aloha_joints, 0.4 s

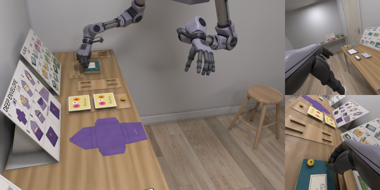R joints -8 30 94 53 -55 -42, 413 -384 54, 2 -1 -100, 81 58 1, 6, tips 15 37 124, 21 57 125, 5 57 125, -11 40 66, -27 38 60. L joints -27 6 138 -43 -74 78, 329 401 300, 45 18 -87, -30 -89 -34, 96, tips 15 12 123, 26 -105 124, 5 -106 125, -16 -106 122, -40 -102 103. Torso joints 683. Base. Camera 1123 1031 752, -55 -66 -50, -78 63 3
[-0.472, 0.101, 2.402, -0.753, -1.284, 1.359, 1.00, 0.015, 0.012, 0.123, 0.026, -0.105, 0.124, 0.005, -0.106, 0.125, -0.016, -0.106, 0.122, -0.040, -0.102, 0.103, -0.141, 0.516, 1.637, 0.922, -0.954, -0.741, 0.06, 0.015, 0.037, 0.124, 0.021, 0.057, 0.125, 0.005, 0.057, 0.125, -0.011, 0.040, 0.066, -0.027, 0.038, 0.060, 0.683, 0.000, 0.000, 0.000]

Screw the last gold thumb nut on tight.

[-0.473, 0.103, 2.402, -0.754, -1.285, 1.360, 1.00, 0.015, 0.012, 0.123, 0.026, -0.105, 0.124, 0.005, -0.106, 0.125, -0.016, -0.106, 0.122, -0.040, -0.102, 0.103, 0.230, 0.485, 1.232, 1.124, -1.604, -1.730, 0.06, 0.015, 0.037, 0.124, 0.021, 0.058, 0.125, 0.005, 0.057, 0.125, -0.012, 0.040, 0.065, -0.027, 0.038, 0.060, 0.683, 0.000, 0.000, 0.000]
